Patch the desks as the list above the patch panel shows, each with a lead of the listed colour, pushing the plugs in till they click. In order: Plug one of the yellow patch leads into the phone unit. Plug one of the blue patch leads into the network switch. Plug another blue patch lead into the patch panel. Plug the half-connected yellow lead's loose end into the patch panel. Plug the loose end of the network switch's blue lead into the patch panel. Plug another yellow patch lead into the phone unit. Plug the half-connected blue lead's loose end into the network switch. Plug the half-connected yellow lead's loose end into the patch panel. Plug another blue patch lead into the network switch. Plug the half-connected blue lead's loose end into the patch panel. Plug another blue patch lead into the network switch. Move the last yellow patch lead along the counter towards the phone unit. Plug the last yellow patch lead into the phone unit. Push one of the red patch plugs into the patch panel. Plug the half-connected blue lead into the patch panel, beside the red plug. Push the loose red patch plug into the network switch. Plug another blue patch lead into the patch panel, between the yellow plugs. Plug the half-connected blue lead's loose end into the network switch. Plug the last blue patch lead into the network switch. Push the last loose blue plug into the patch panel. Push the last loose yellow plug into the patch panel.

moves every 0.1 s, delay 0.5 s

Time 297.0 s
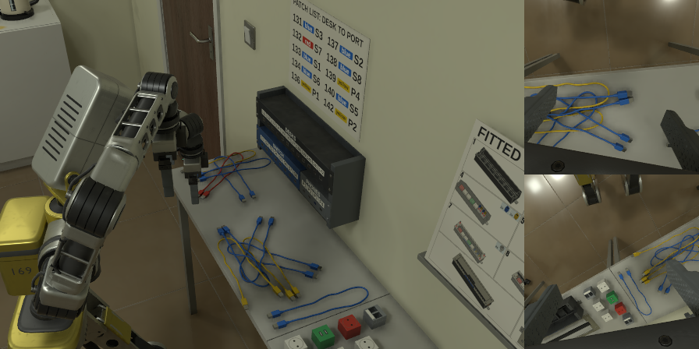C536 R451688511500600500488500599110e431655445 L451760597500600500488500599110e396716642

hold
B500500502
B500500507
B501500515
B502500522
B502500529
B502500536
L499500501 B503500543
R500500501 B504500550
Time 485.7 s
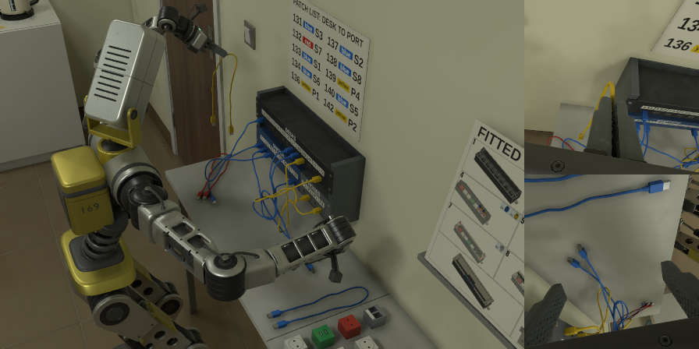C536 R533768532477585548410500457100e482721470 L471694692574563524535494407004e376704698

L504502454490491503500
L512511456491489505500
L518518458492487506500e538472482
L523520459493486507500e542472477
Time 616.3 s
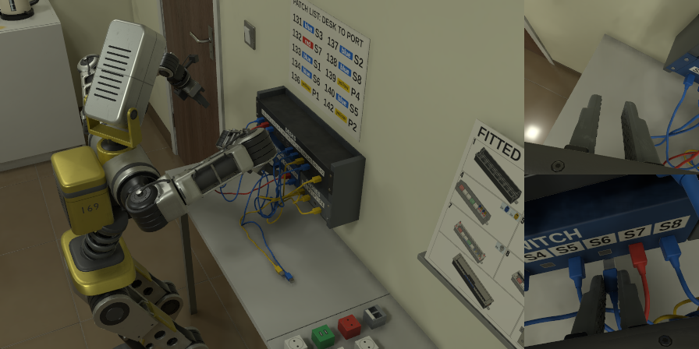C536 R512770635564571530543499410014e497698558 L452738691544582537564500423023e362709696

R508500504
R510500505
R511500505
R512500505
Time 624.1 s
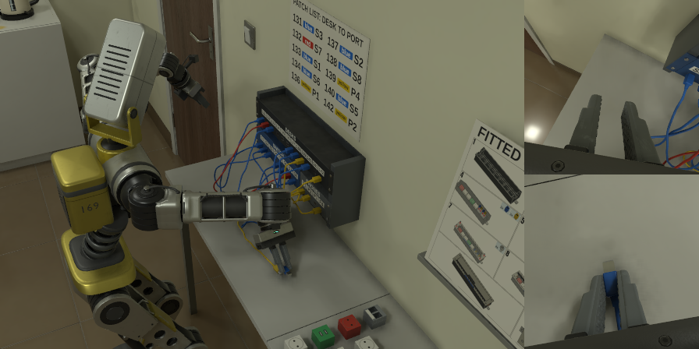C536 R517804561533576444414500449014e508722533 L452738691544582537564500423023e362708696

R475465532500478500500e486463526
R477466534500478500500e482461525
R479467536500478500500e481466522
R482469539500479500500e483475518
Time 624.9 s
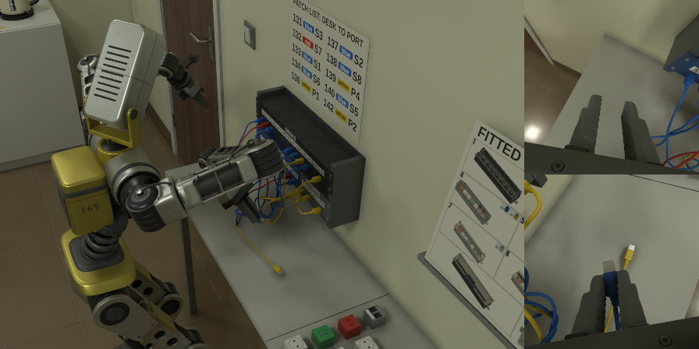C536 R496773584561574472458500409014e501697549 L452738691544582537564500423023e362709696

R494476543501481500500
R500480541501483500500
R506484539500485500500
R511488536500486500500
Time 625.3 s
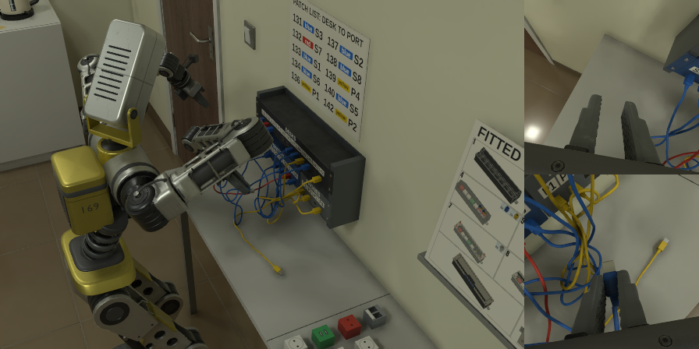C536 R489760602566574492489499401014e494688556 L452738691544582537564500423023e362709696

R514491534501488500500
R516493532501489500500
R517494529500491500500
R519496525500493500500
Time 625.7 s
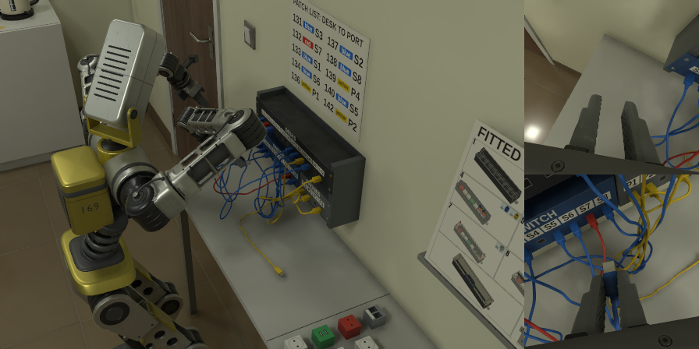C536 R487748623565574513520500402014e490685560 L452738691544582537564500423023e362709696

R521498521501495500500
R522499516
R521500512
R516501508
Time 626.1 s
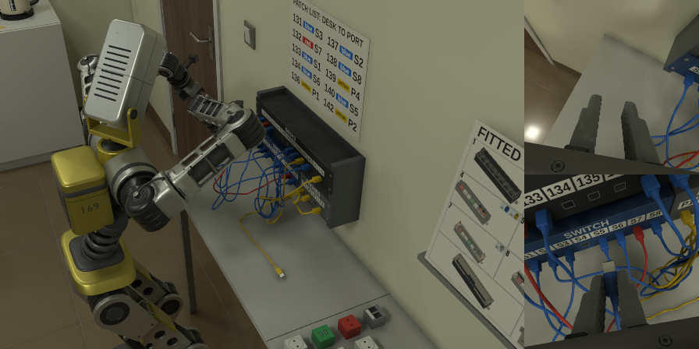C536 R492745636562574523535500406014e491686561 L452738691544582537564500423023e362709696

R511500506
R506500503
hold
hold
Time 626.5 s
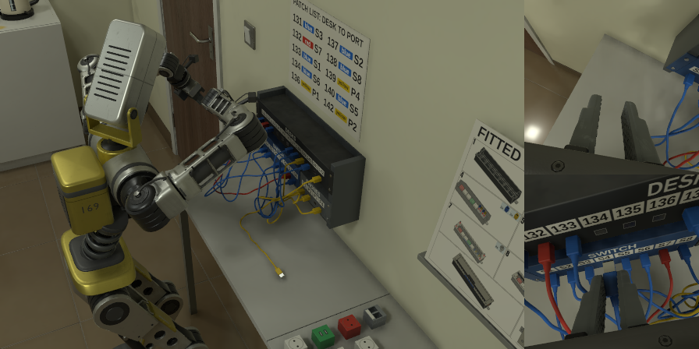C536 R502743646560575528542500409014e491691563 L452738691544582537564500423023e362709696

hold
hold
R503500502
R506500503499499500500
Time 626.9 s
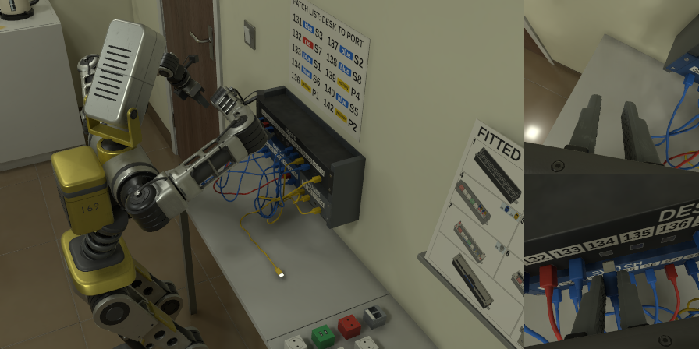C536 R506744648561574528542500409014e492692563 L452738691544582537564500423023e362709696

R507500504
R506500503
R505500503
R505500502
R504500502501500499500
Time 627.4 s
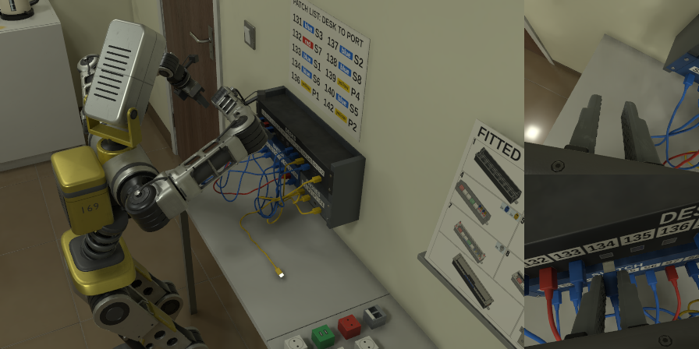C536 R507744648561574528542500409014e492692564 L452738691544582537564500423023e362709696

hold
hold
hold
hold
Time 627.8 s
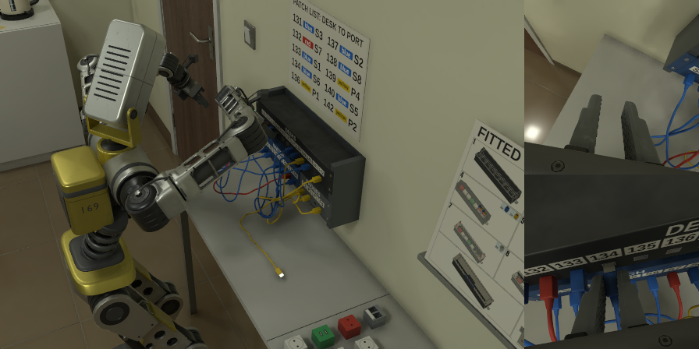C536 R509744649560575528543499410014e492693564 L452738691544582537564500423023e362709696

R505499502
R508500503
R509500504
R511500505
R513500506
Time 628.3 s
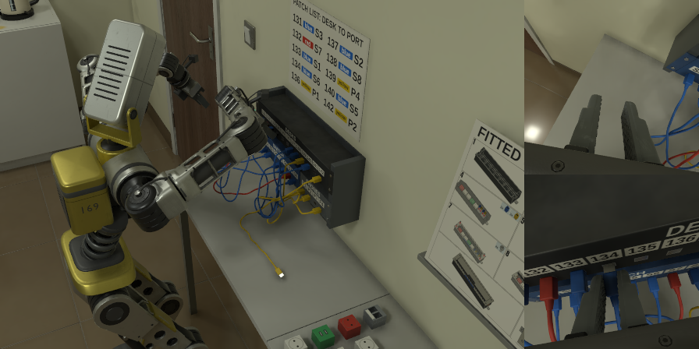C536 R509744650560574529543499410014e492693564 L452738691544582537564500423023e362709696

R514500506
hold
hold
R507500503
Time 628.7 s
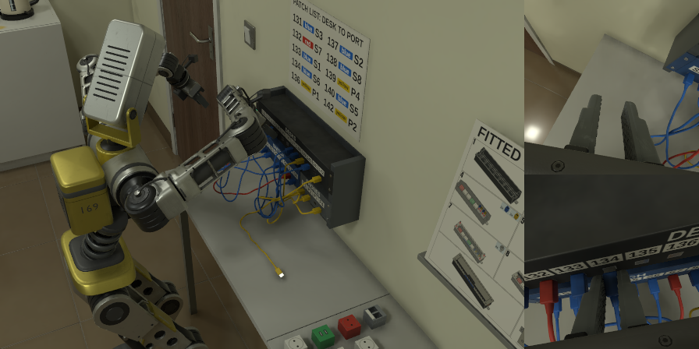C536 R510744650560575528543499410014e492693564 L452738691544582537564500423023e362709696

R504500501
hold
hold
hold
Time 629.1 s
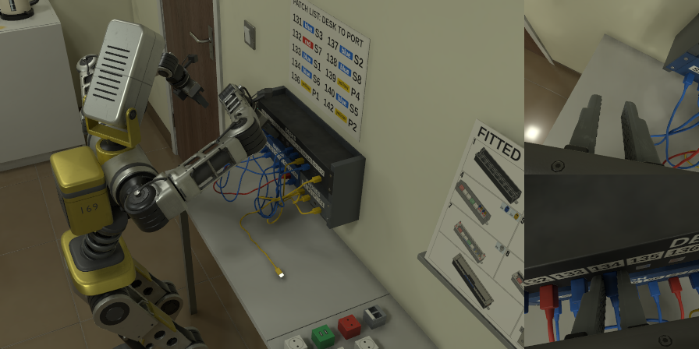C536 R511744650559576528543499410014e492694565 L452738691544582537564500423023e362709696

R500500500500500500500
hold
hold
hold
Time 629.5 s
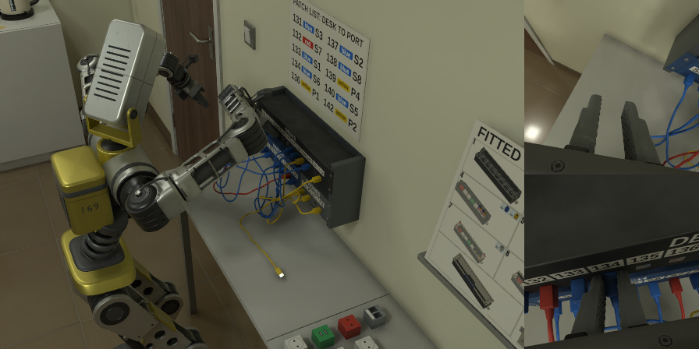C536 R511744650560575528543499410014e492694565 L452738691544582537564500423023e362709696

R501500500500500500510
R500500500500500500509
R500501500
hold
R499498500
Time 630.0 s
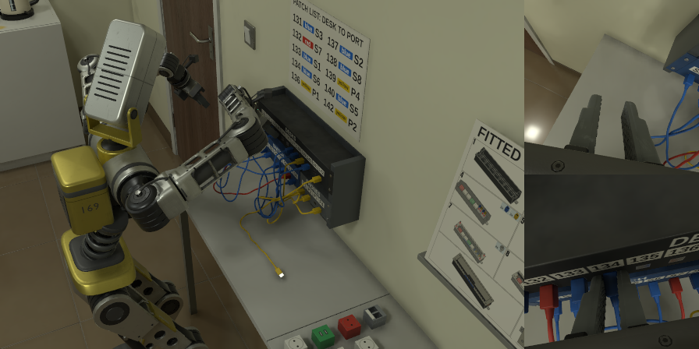C536 R511744650560575528543499410014e492694564 L452738691544582537564500423023e362709696

R498493499500500499500
R494487496501501499500
R487482491501503500500
R481480484501506500505
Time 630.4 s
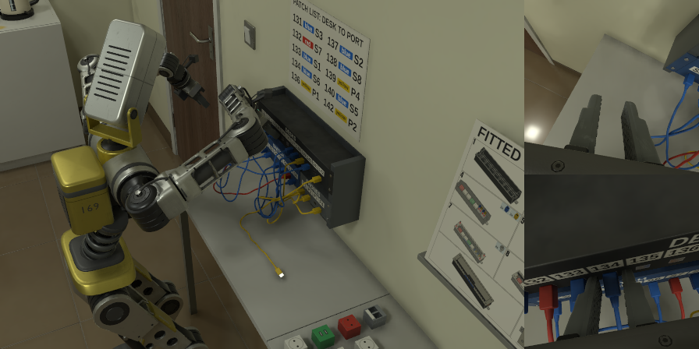C536 R511744650560575528543499410023e492694564 L452738691544582537564500423023e362709696

R476483475502511501500
R476491468503515501500
R482503461503518501500e499488489
R490514456504521501500
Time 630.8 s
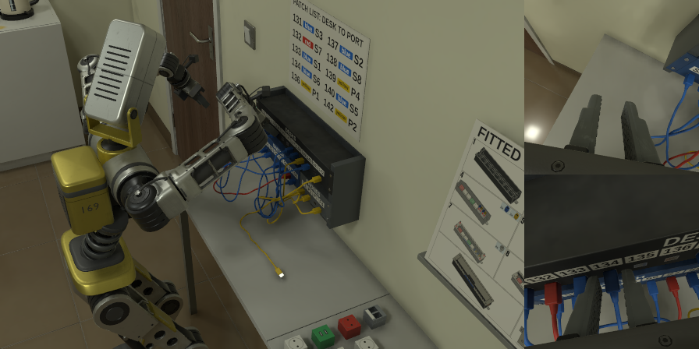C536 R510740649561574528542500409023e492692564 L452738691544582537564500423023e362709696

R500521452504522501500
R507526451504522501500
R511529451504522500500
R512530451504523500500
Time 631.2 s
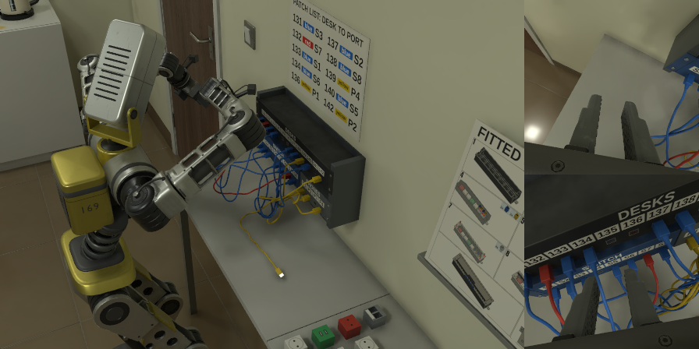C536 R500735638564574520526504404028e491686560 L452738691544582537564500423023e362709696

R511529451504523500500e512510480
R511529451504522499500
R511528451504522498500
R511529452504522498500e507505481
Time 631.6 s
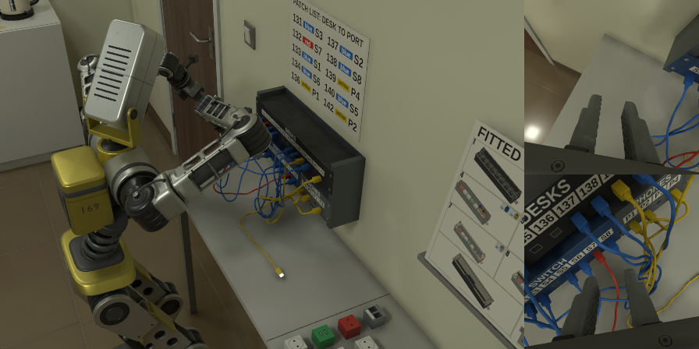C536 R500744617568574504495511401028e494686553 L452738691544582537564500423023e362709696

R510530454503522498500e504503486
R508533458503522498500e507512488
R506538464503521498500e509522492
R504542471503521497500
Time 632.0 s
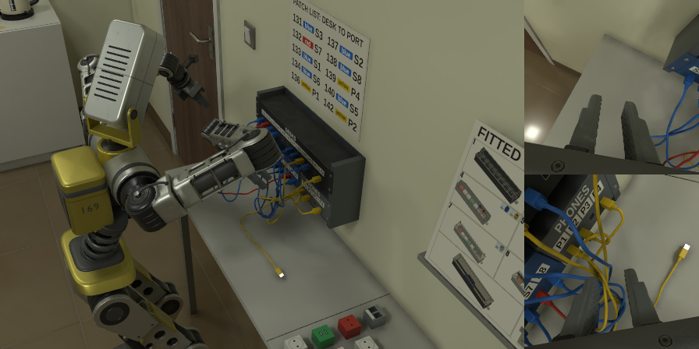C536 R505756596567573487463517409028e499691545 L452738691544582537564500423023e362709696

R501546479503521497500
R499547485502518497500
R499544489501514497500
R499536493501510498500e503530504
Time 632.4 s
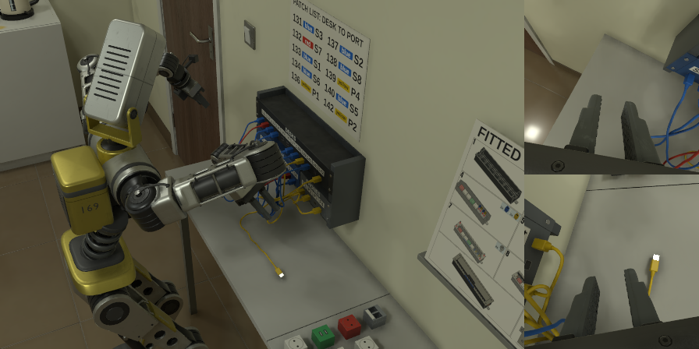C536 R509770577562572470436524426028e503695537 L452738691544582537564500423023e362709696

R499526496501505499500
R500516498501502500500
R500507500
hold
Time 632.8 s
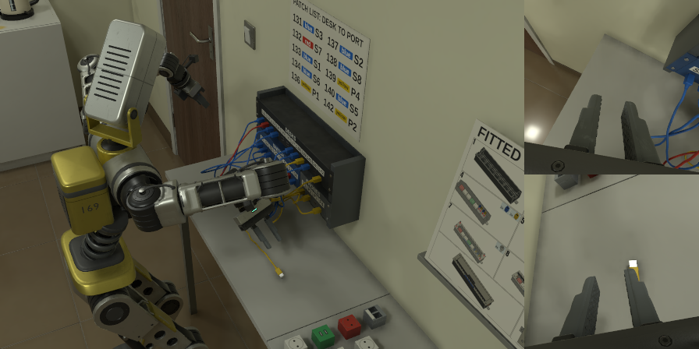C536 R510790568555571455420529448028e506708539 L452738691544582537564500423023e362709696

hold
R503507497499502501494
R506513495499504502500
R507517494499504502500
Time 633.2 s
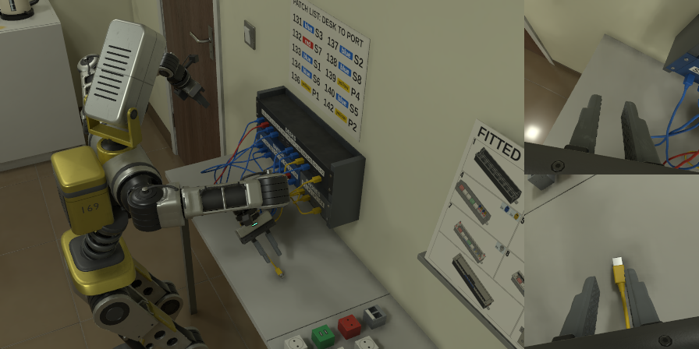C536 R510800567552571452416531455028e507718541 L452738691544582537564500423023e362709696

R506518494499502502500
R504515496
R502510498
hold
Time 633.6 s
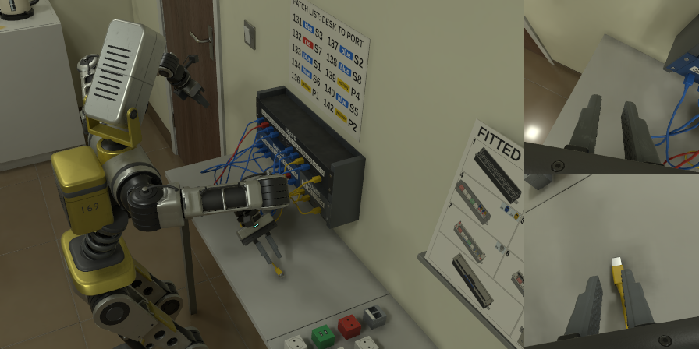C536 R511802566550571450415530456022e507719541 L452738691544582537564500423023e362709696

R500501500
R500500500500500500478
hold
hold
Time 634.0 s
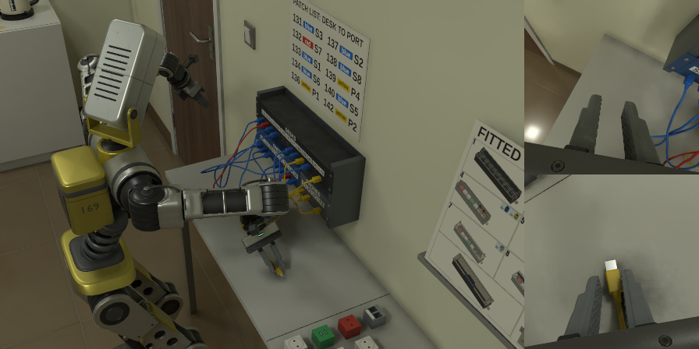C536 R513809564547571448413527458022e507724540 L452738691544582537564500423023e362709696

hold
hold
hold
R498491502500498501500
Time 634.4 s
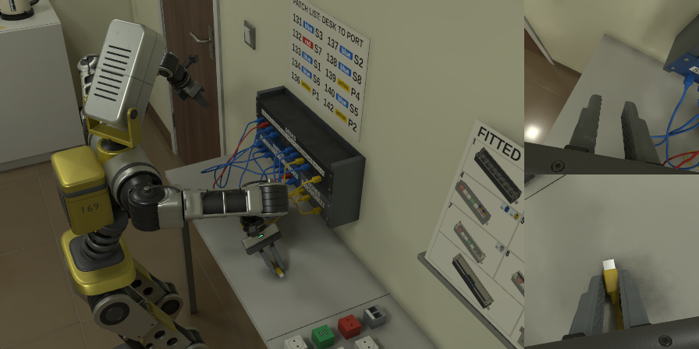C536 R513809564547571448413527458014e507725540 L452738691544582537564500423023e362709696

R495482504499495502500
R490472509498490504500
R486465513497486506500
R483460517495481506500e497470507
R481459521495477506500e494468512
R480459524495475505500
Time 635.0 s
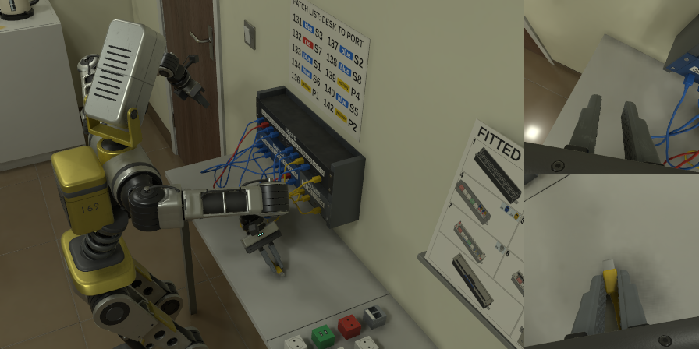C536 R512806565548572450414526455014e507722539 L452738691544582537564500423023e362709696

R480459525495474504500
R481461527495473503500
R483461530495473502500
R486462534496474501500
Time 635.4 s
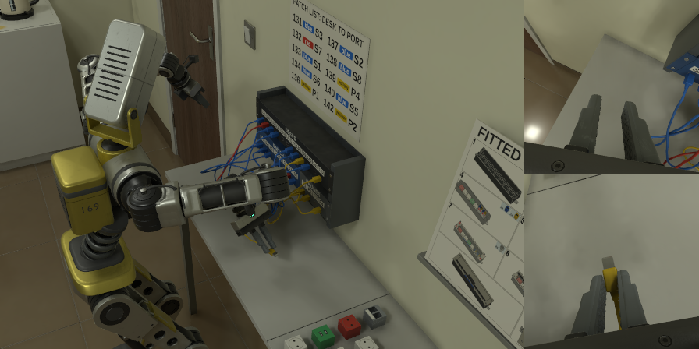C536 R506791571553573458426517435014e506713540 L452739691544582537564500423023e362709696

R489464537496474501500
R492465541497474501500
R494466543498475501500
R498469542498476500500
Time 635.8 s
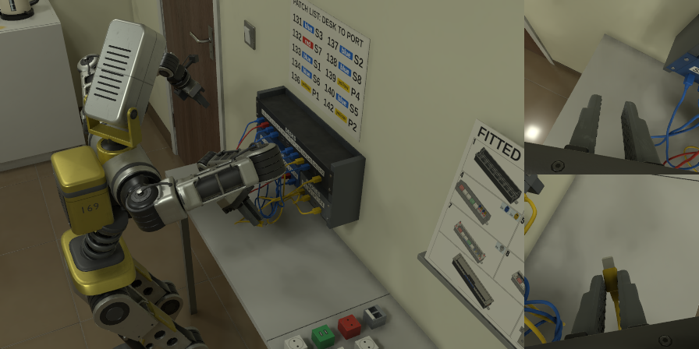C536 R497774582563574476456508411014e503700545 L452738691544582537564500423023e362709696

R503474540499478500500
R509478537499480500500
R514482534500482500500e499495495
R518486530500485500500
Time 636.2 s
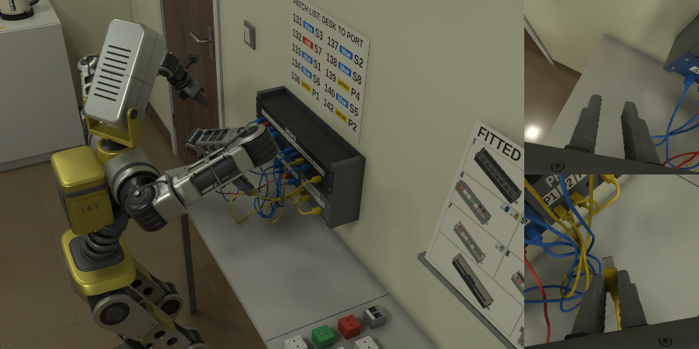C536 R493758599567574497493502400014e498690548 L452738691544582537564500423023e362709696

R521489527500488499500
R522493523501491500500
R523496520501494500500
R523498515500497500500
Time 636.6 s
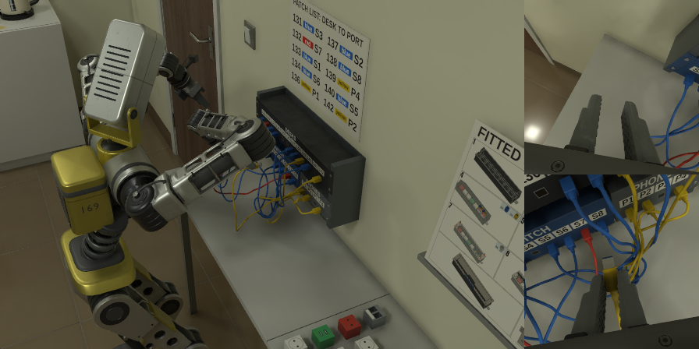C536 R495747615565575516525500403014e496686548 L452738691544582537564500423023e362709696

R521500512
R516500509
R512500506
R506500503
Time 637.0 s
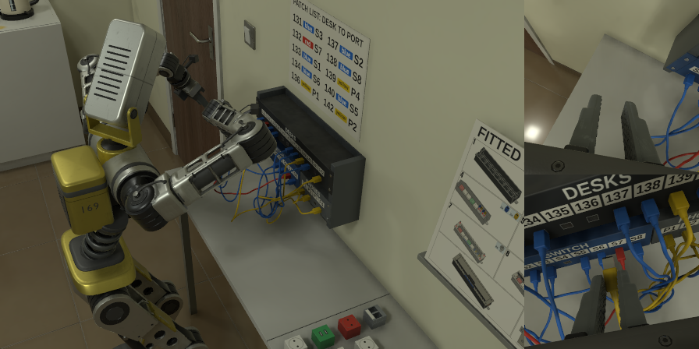C536 R504743627561574527540500408014e497686547 L452738691544582537564500423023e362709696

hold
hold
hold
hold
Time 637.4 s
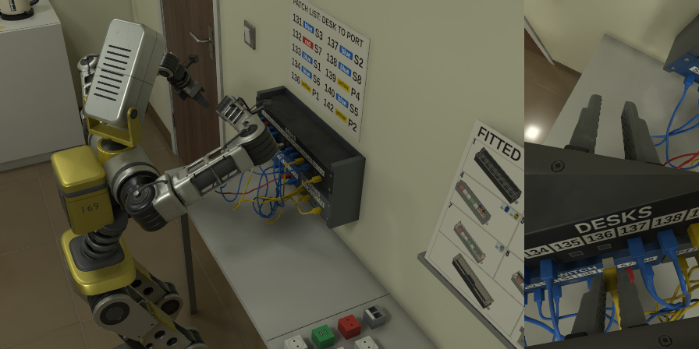C536 R512743632561574528542500409014e498689548 L452738691544582537564500423023e362709696

R502500502
R504500503500501500500
R505500504
R506500503
R507500503
R509499504
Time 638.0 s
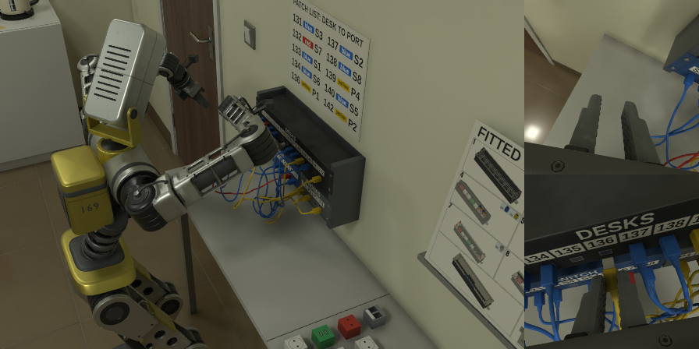C536 R513743632561574528542500409014e498689548 L452738691544582537564500423023e362709696

R511499505
R513500506
R514501506
R516501507
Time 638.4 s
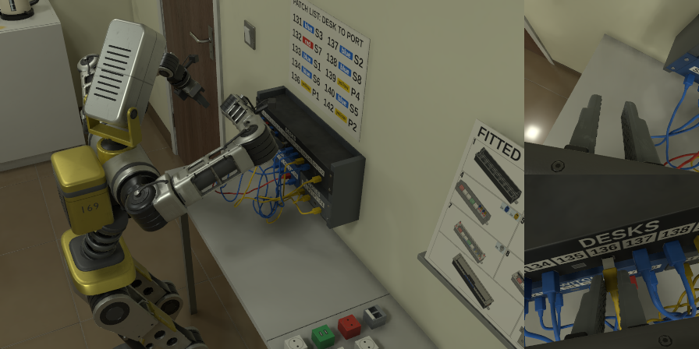C536 R515743633561574527541500409014e498690549 L452738691544582537564500423023e362709696

hold
hold
R506502502
R503502501
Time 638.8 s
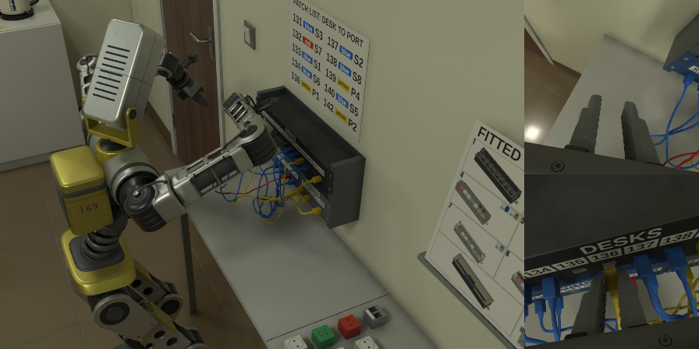C536 R516743634560576526541500409014e498691550 L452738691544582537564500423023e362709696

hold
R503502501
hold
hold
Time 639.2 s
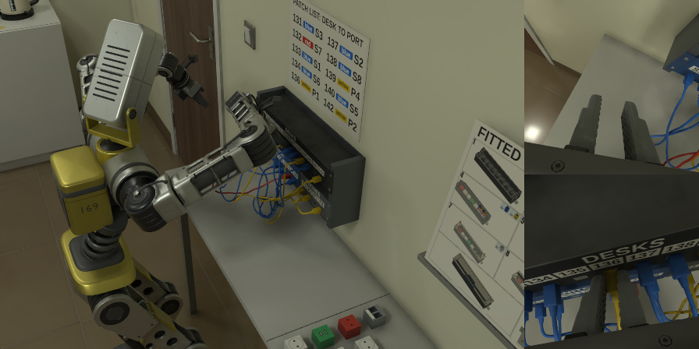C536 R518742635560575526541499409014e498691550 L452738691544582537564500423023e362709696

R501501501500500500500
hold
hold
hold
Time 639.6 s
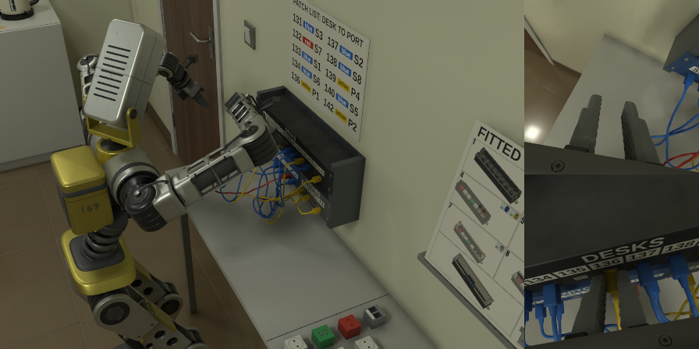C536 R518742635561575527541500409014e498691550 L452738691544582537564500423023e362709696

R500500500
hold
hold
hold
R500500500500500500510
R500500500500500500509
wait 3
R499497500
R496492498500501499500
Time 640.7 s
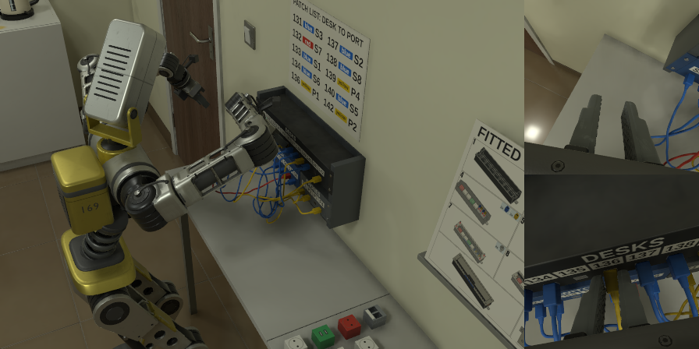C536 R518742635561575527541500409024e498691550 L452738691544582537564500423023e362709696

R491484495501500499500
R485479491501499498537
R481478483502497495500
R477479478503495493500
R475482472505493491500
R475486469506492489500
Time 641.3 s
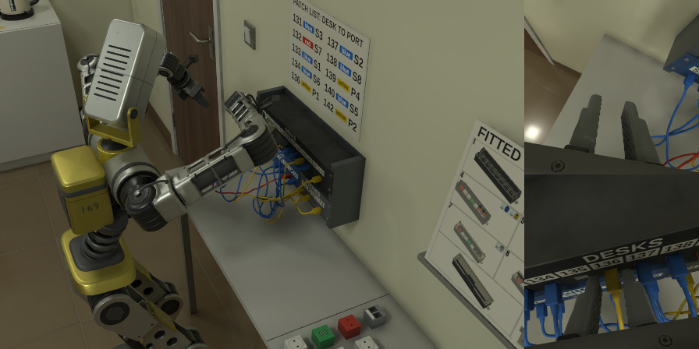C536 R517741634561574527541499409023e498690550 L452738691544582537564500423023e362709696

R476489469506492489500
R478491472506493491500e496491473
R482493479505494493500
R487495485503496495500
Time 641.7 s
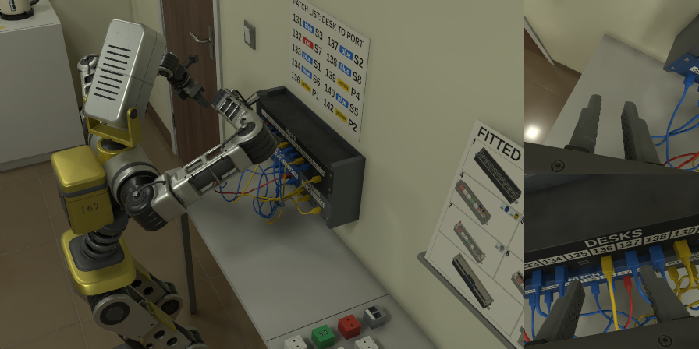C536 R509732628565569532545500411060e497684542 L452738691544582537564500423023e362709696

R494498492501498497500
R499499498
hold
hold
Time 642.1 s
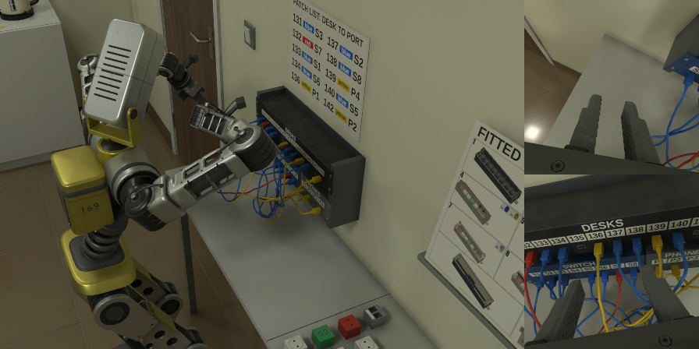C536 R499726615570555546555500416060e496680529 L452738691544582537564500423023e362709696

hold
hold
hold
hold
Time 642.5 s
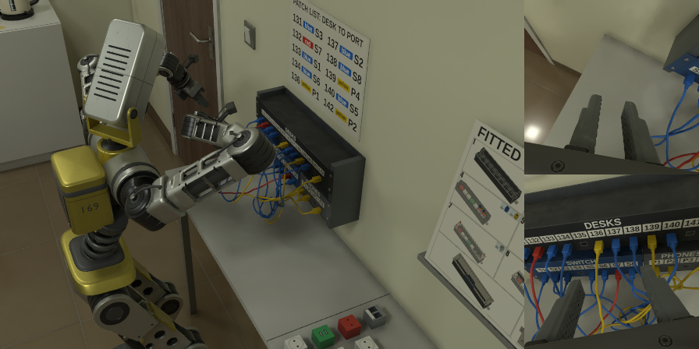C536 R495725611571550550558500419060e496679525 L452738691544582537564500423023e362709696

hold
hold
hold
hold
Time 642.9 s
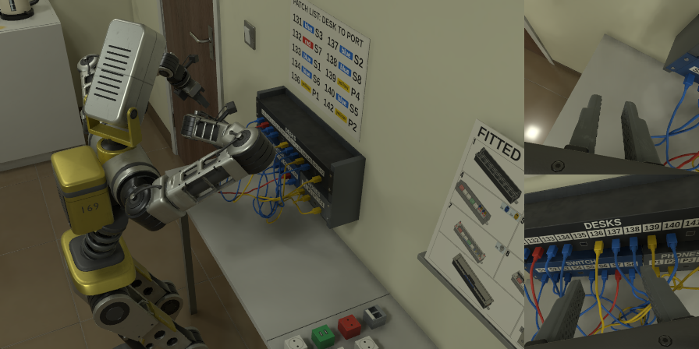C536 R495725611571550550558500419060e496679525 L452738691544582537564500423023e362709696

hold
hold
hold
hold
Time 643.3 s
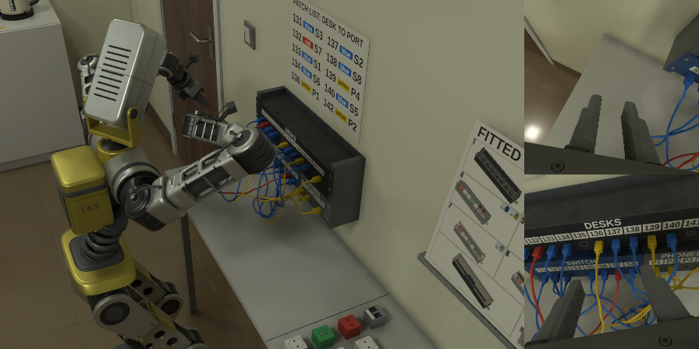C536 R495725611571550550558500419060e496679525 L452738691544582537564500423023e362709696

done
